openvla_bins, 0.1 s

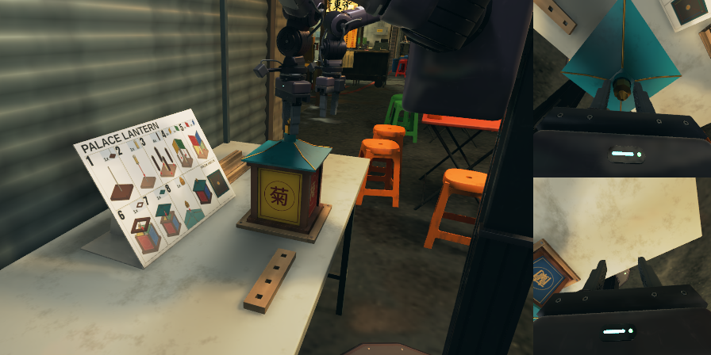R 213 -224 1275, -2 93 37, 69 -26 68, 52. L 61 -128 948, -2 93 37, -35 -36 86, 38. Base. Camera 1295, 2 -93 -37

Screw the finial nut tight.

128 128 128 128 128 128 121 128 128 128 129 87 112 87 128 128 128
